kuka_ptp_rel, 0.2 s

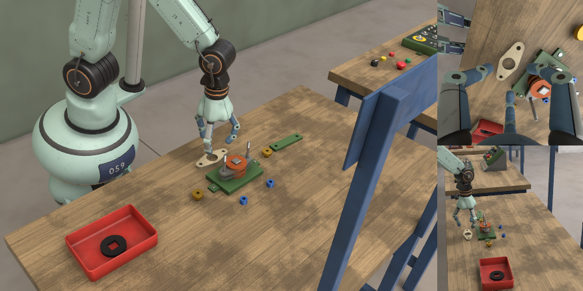R joints -16 2 123 -4 45 26, 336 99 73, 0 1 -100, 99 -13 0, 65, tips 0 -41 146, 35 20 146, -35 20 146. Torso joints 190. Base. Camera 911 -649 791, -47 63 -61, 78 62 5

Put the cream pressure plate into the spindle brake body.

PTP_REL {A1 0.11, A2 2.45, A3 1.53, A4 -0.25, A5 -3.99, A6 0.25}
GRIP(65.7)
